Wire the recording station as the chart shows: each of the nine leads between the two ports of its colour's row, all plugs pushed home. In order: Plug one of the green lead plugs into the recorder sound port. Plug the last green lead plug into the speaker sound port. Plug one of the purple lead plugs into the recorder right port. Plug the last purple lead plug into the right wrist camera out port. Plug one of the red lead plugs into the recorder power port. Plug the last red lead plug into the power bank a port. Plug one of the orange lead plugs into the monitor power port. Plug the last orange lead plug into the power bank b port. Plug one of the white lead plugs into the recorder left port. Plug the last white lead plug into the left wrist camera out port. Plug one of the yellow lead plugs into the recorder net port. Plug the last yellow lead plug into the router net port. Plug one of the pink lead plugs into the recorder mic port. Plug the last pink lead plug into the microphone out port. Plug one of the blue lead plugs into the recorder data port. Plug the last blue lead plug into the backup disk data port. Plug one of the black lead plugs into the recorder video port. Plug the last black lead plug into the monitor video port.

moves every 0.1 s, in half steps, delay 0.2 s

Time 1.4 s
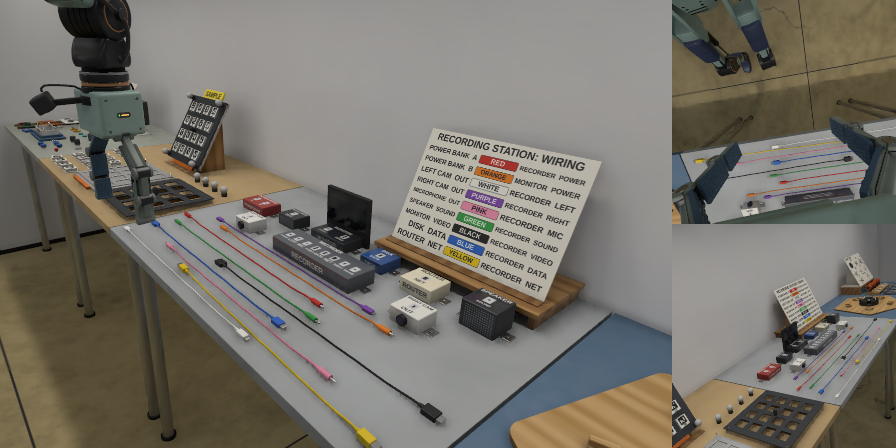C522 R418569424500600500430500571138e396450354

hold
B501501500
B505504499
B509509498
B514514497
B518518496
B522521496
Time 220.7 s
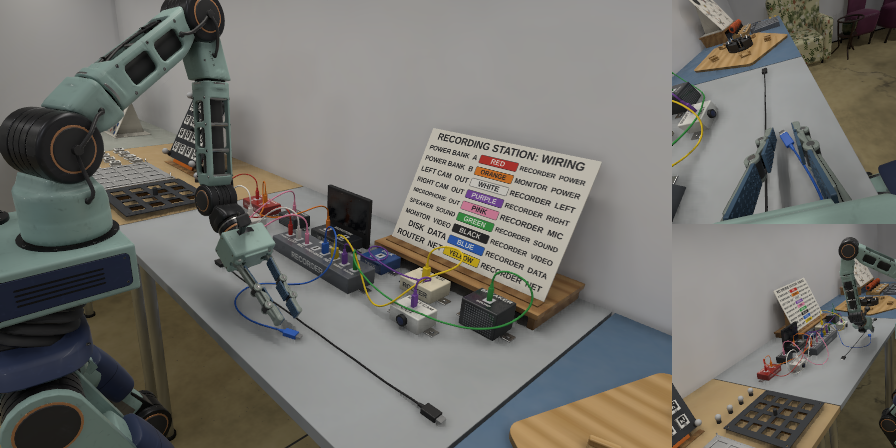C522 R478625441555557439426500433030e434499496

R502518500
R500510500
R500506500
hold
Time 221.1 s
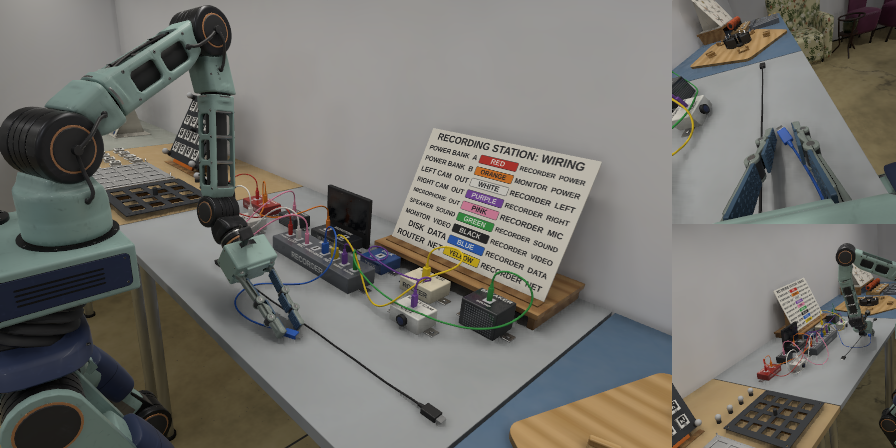C522 R479630440555557439426500433030e435504498

hold
R500500500500500500470
hold
hold
hold
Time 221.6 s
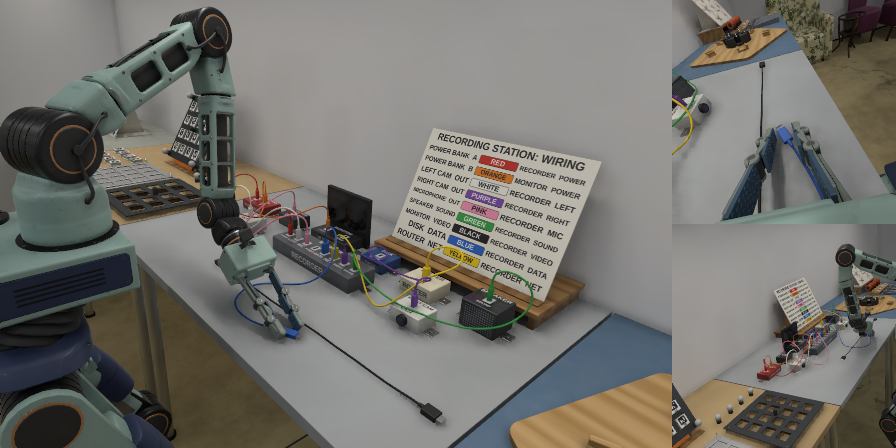C522 R479630440555557439426500433028e435504498

hold
hold
hold
hold
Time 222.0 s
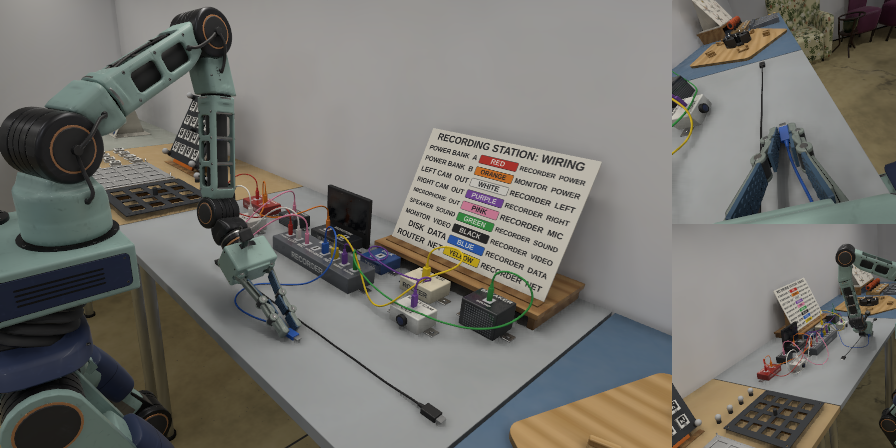C522 R479630440555557439426500433016e435504498

R500480500
R503456503502500501500
R509432510508502506500
R519416518516502513500
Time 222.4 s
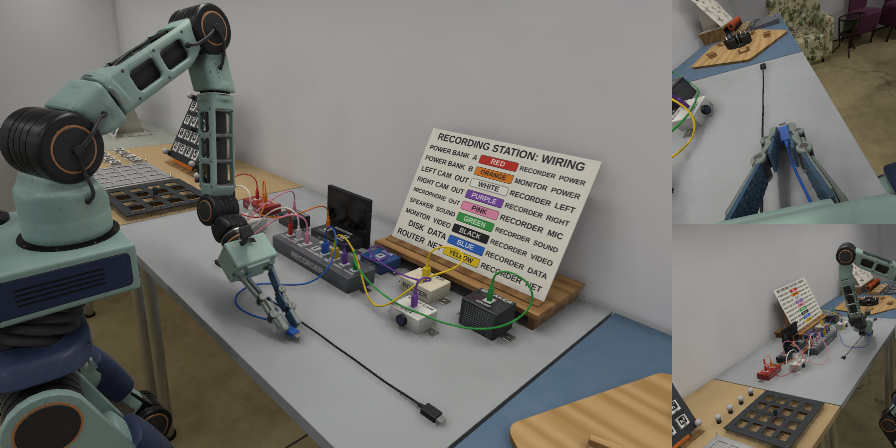C522 R479626441555558440426500433016e434499496

R530410530521502519500
R539412542525502525500
R549424556530502528500
R556434568532502529500
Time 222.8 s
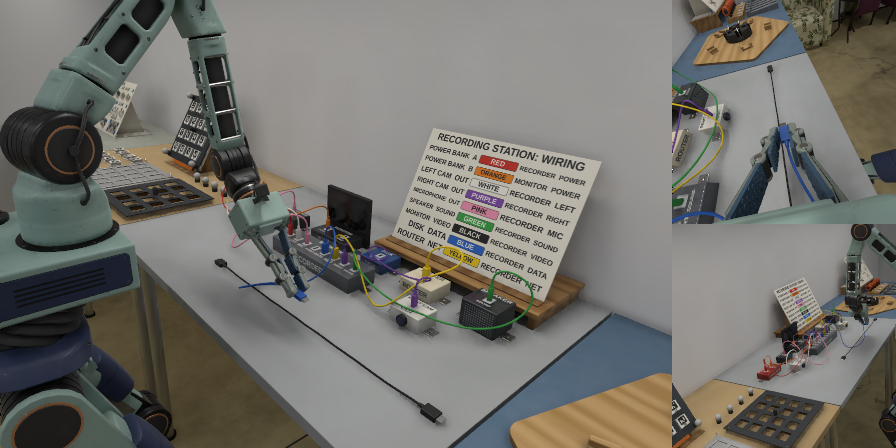C522 R485607448545574449425500434016e429472471

R559448572534502529500
R562456575536502530500
R565464577537500532500
R565470579539500532500
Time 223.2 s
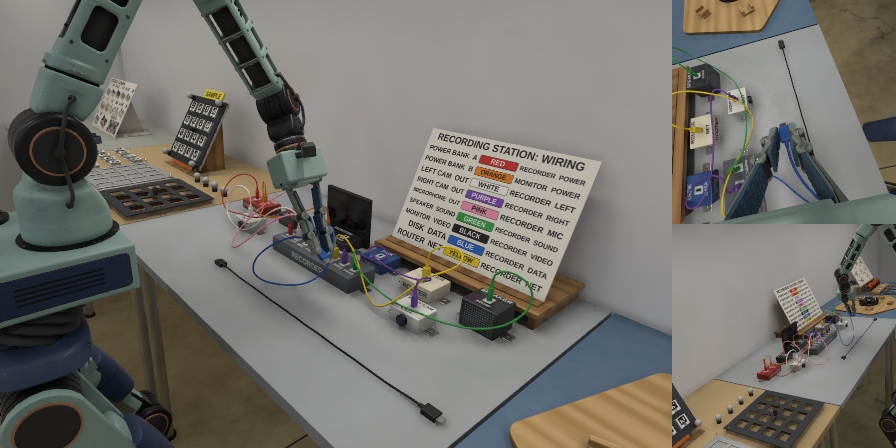C522 R498594464526592470424500435016e431465452

R566474582541500531500
R564478583541500531500
R564482583539502532500
R568486584538502530500
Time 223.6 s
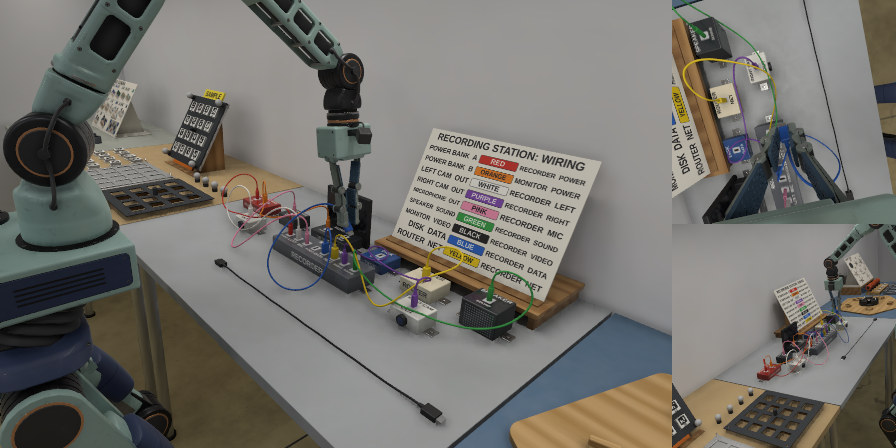C522 R512587481503600497424500435016e446472445

R571492585538502530500
R568500584536502528500
R560518576533502525500
R551536565528502522500
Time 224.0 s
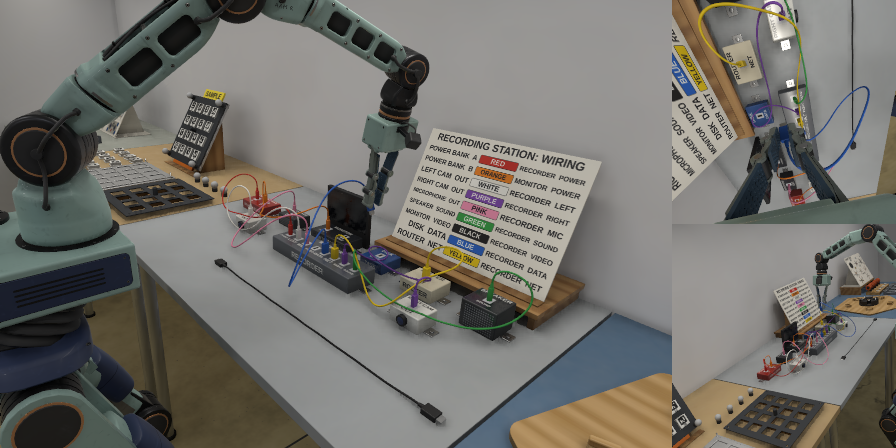C522 R527584500480595523423500436016e466493444

R534564547526502520500
R514598523525502518500
R501608506520502516500
R498596500
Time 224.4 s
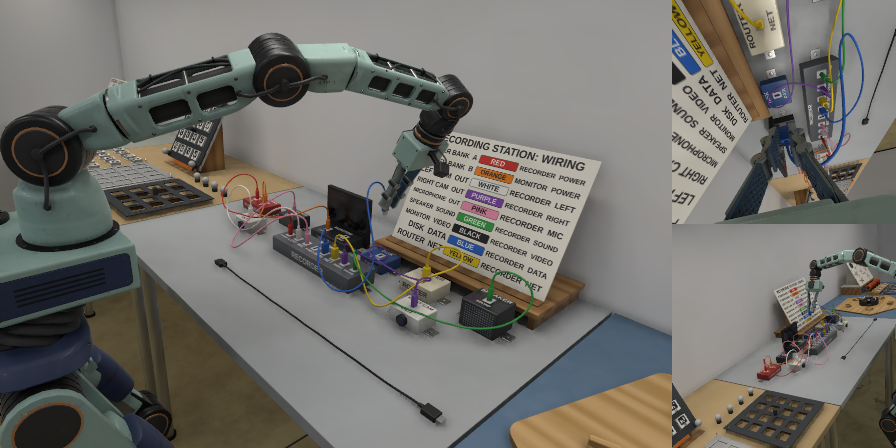C522 R535596510466585541423500436016e479522447

R499572502
R499552502
R500534500
R500520498
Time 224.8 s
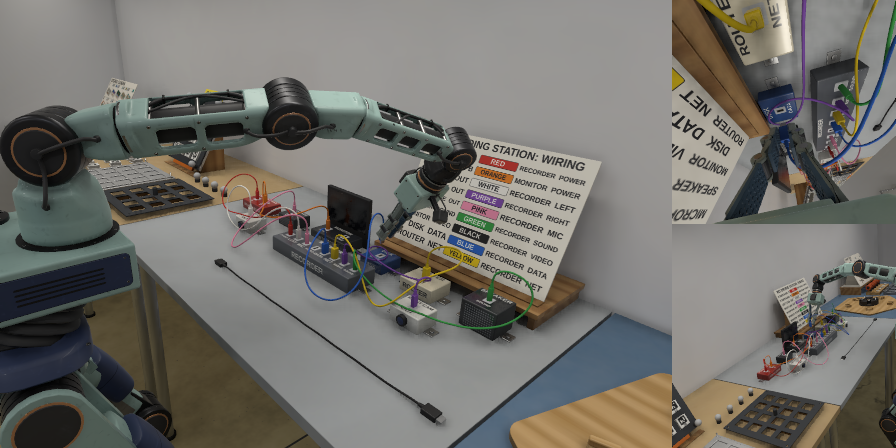C522 R535612511464582545423500437016e481534447

R500508500
R500504500
hold
hold
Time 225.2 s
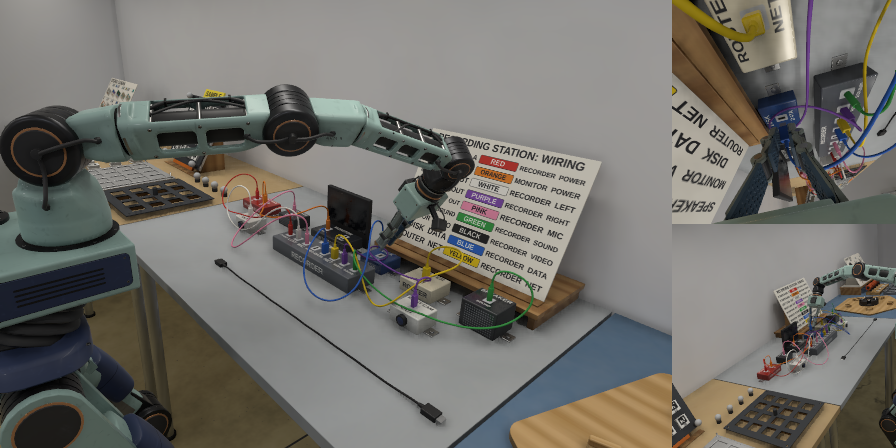C522 R535615511464582544423500437016e481536447

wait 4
R499508502499500502500
R497516505497500505500
R497516505
R499510502
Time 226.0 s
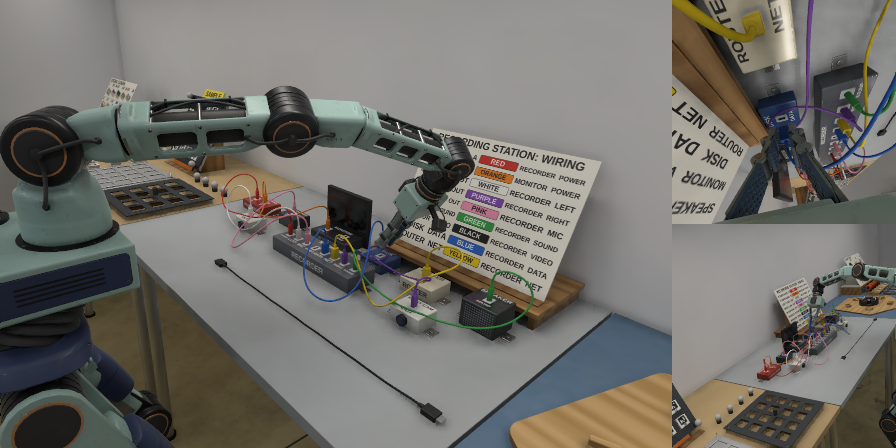C522 R535616511463582544423499437016e481540449

R500508500
R500510500
R500512500
R500516500
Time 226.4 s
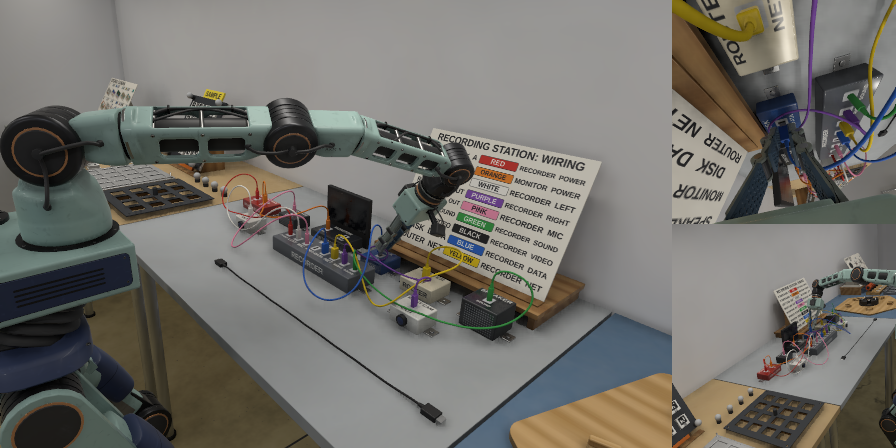C522 R535619511462582543423498437016e481542450

hold
hold
hold
R498514500
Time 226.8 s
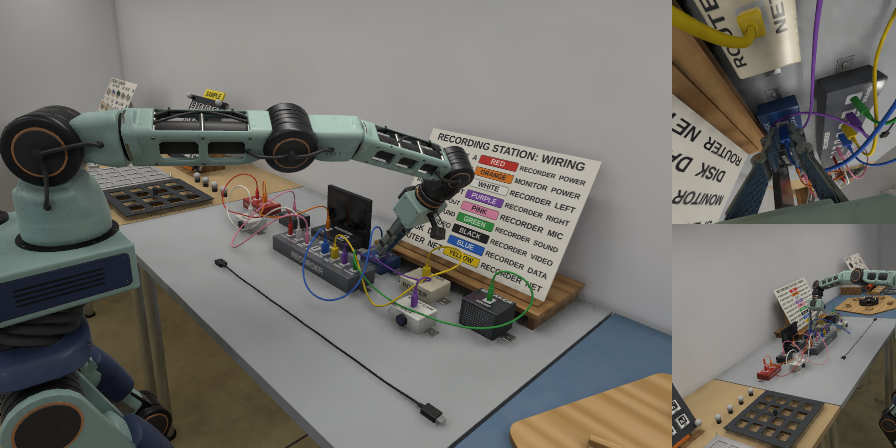C522 R535620511462581544423498437016e481544450

R498518500
R498522500
R498522500
R498518500
R498516500
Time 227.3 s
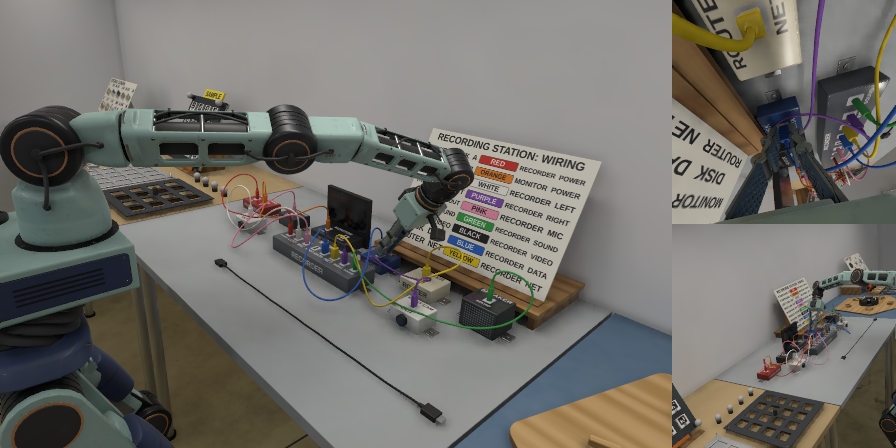C522 R535621511462581544422498437016e481545450

R498508500
R498500500
R498498500
hold
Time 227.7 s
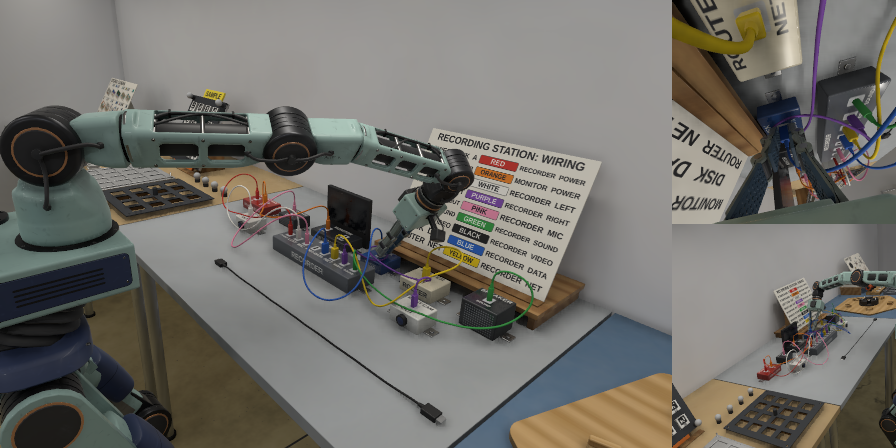C522 R535621511462581544422498437016e481544450

hold
R500498500500500500514
R500498500500500500508
hold
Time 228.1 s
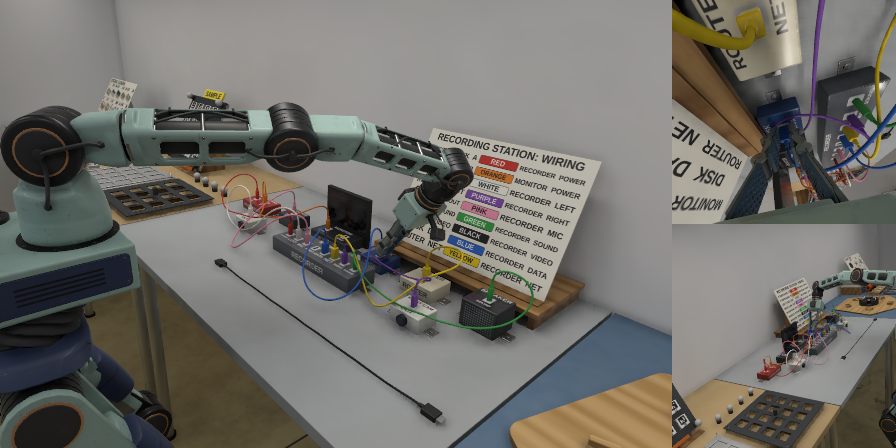C522 R535621511462582543422498437016e481543450

hold
hold
hold
R506482492
R514462482500502500500
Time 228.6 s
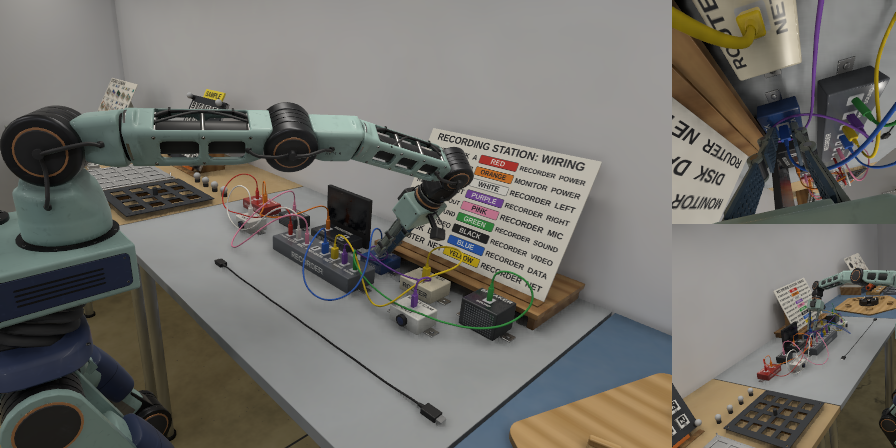C522 R535621511462582543422498437024e481543450

R519444477495510497500
R521432478490522494500
R516420484485534491500
R509420487481544488536
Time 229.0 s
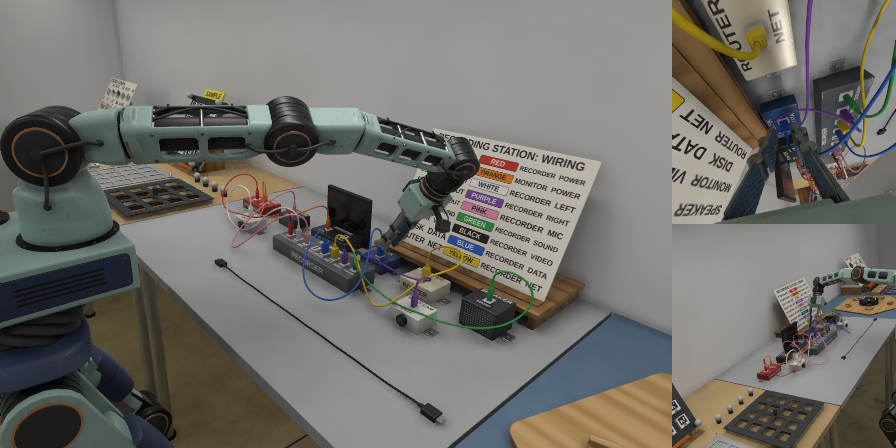C522 R538611508466583543419498441024e481531446

R488430493477548489500
R466444494475550492500
R448466497474550496500
R440482499473550499500
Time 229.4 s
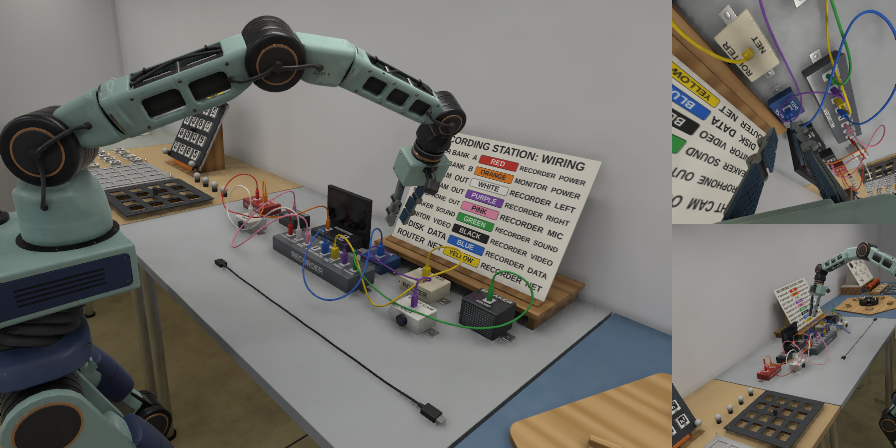C522 R538595505487591538404498472035e470498443

R436492500471550501500
R436496500472548503500
R438498499472550505500
R438500499473552509500
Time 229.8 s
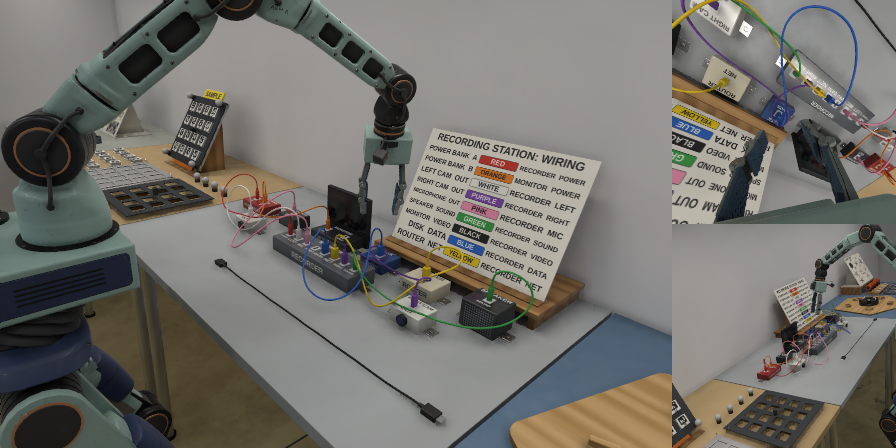C522 R524591504501598522401498511060e454482452

R438502501474552511500
R440506501476550512500
R440506501477550516500
R438506499478552518500
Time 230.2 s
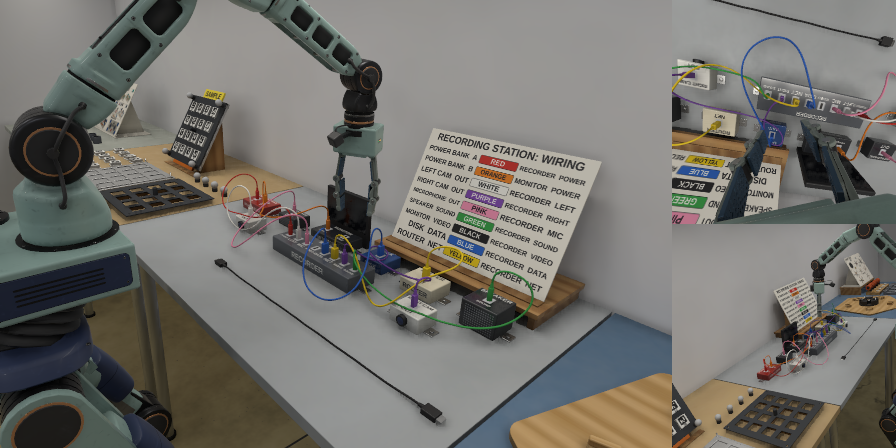C522 R511591504500600502413499549060e445479463

R440506501480552519500
R440506501483550521500
R442508500485550522500
R443508502487550524500
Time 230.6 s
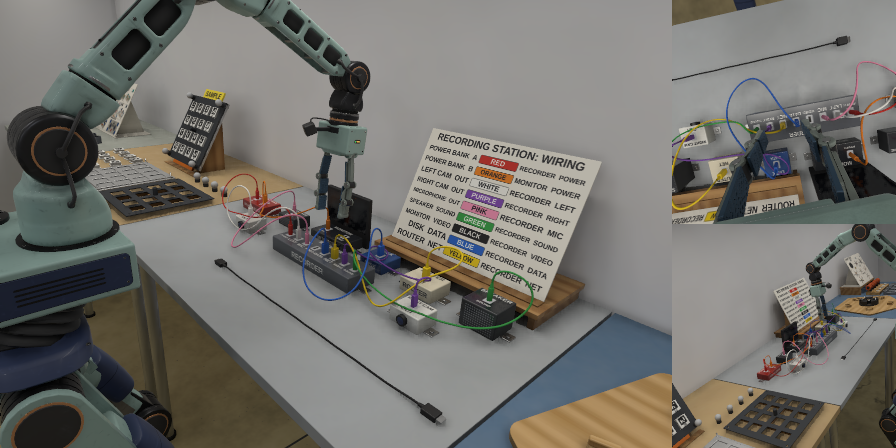C522 R498593503485598490439499579060e444481470

R440508501490552525500
R440510501494552526500
R438512501497550528500
R438512501499550527500
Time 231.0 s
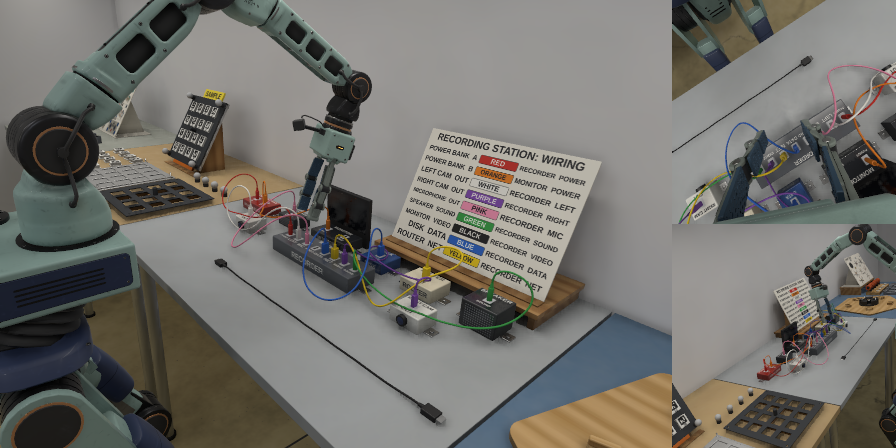C522 R484594503464593491474500597060e446484471

R439512503500550527500
R441512502502550526500
R439516503506552525500
R436520501509552527500
